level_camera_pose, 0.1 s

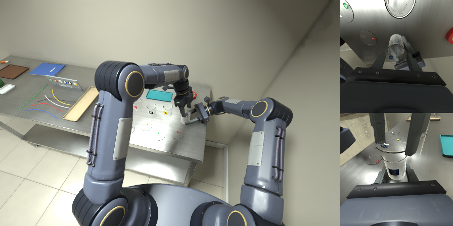R 90 654 478, -92 36 -18, -20 0 98, 49. L 88 579 479, 23 97 -12, 48 0 88, 59. Camera 673, 0 78 62, 100 0 0
R523664370408536482480500598049 L522645370523597488548500588059

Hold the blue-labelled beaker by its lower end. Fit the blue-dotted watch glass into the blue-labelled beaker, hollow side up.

R523664370408536482481500598045 L522645370523597488548500588056
